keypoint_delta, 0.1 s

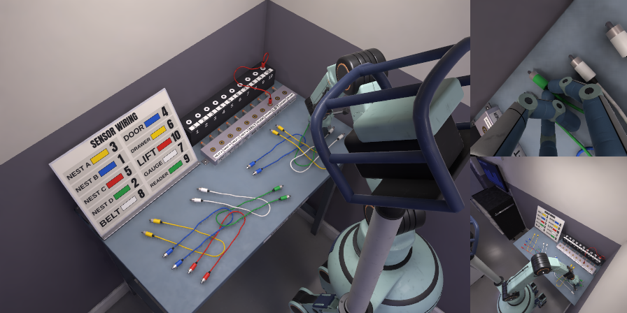R 350 1215 1079, 27 83 49, -40 56 -73, 15, tips 0 28 103, 7 4 144, -10 4 143. Base. Camera 1240, 0 80 60, 100 0 0

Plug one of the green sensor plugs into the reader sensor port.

R492463492495509490507492512t500500500i490499495m510500496 B500500500
